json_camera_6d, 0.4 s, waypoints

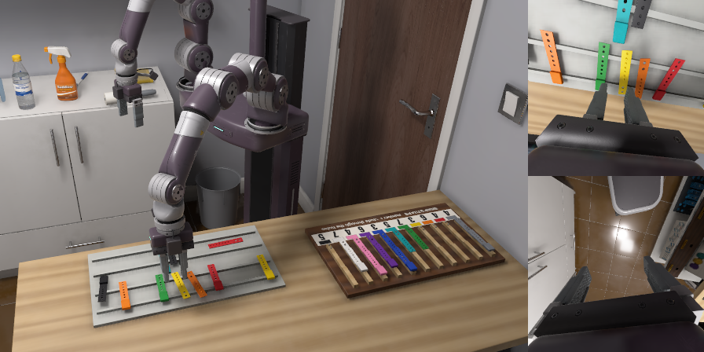R -439 -194 1742, -4 85 53, 65 42 -63, 94. L -215 235 1273, 2 92 39, 95 -14 29, 32. Base. Camera 950, 3 -85 -53
{"right": {"position": [-0.439, -0.194, 1.742], "rotation": [0.758, -0.318, 0.570, 0.651, 0.425, -0.629], "gripper": 0.094}, "left": {"position": [-0.215, 0.235, 1.273], "rotation": [-0.323, -0.363, 0.874, 0.946, -0.141, 0.291], "gripper": 0.032}, "base": [0.000, 0.000, 0.000]}

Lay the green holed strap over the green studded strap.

{"right": {"position": [-0.439, -0.194, 1.743], "rotation": [0.758, -0.318, 0.570, 0.651, 0.424, -0.630], "gripper": 0.094}, "left": {"position": [-0.248, 0.251, 1.270], "rotation": [-0.323, -0.357, 0.876, 0.946, -0.134, 0.294], "gripper": 0.032}, "base": [0.000, 0.000, 0.000]}
